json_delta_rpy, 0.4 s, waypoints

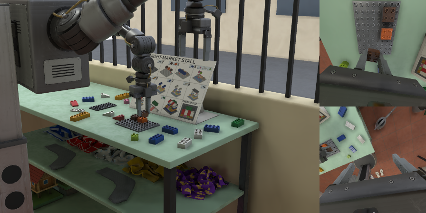R 459 -292 364, 0 0 -100, 0 -100 0, 110. L 488 63 72, 0 0 -100, 100 -6 0, 31. Base. Camera -402 -1291 560, 56 78 -27, 81 -59 0

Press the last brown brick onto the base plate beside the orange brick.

{"right": {"position": {"x": 0.3, "y": 0.3, "z": -0.4}, "rotation": {"roll": 0.0, "pitch": 0.1, "yaw": 0.0}}, "left": {"position": {"x": 38.6, "y": 9.7, "z": -14.8}, "rotation": {"roll": -0.1, "pitch": -0.3, "yaw": 12.0}, "grip": 0.00}}
